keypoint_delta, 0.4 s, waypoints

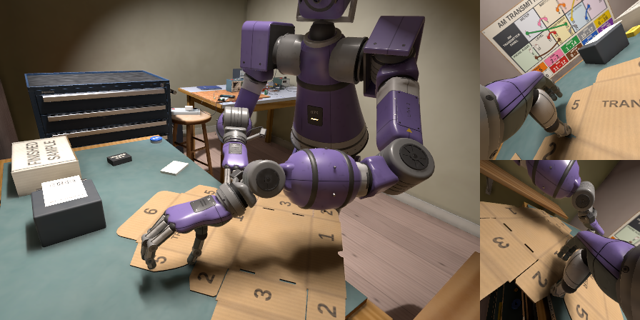R 14 383 627, 0 97 -26, 1 -26 -97, 63, tips 9 5 124, 21 83 126, 4 83 125, -12 83 122. L -110 376 399, -36 92 -17, 85 40 36, 64, tips 11 -4 124, 21 -83 126, 4 -83 126, -12 -83 122. Base. Camera 419, 2 41 91, 100 -5 0

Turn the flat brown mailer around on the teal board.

R535505483502502505508500496t513501501i500500500m500500500r500500500 L467506516497499503504507518t511493500i500500500m500500500r500500500 B500500500
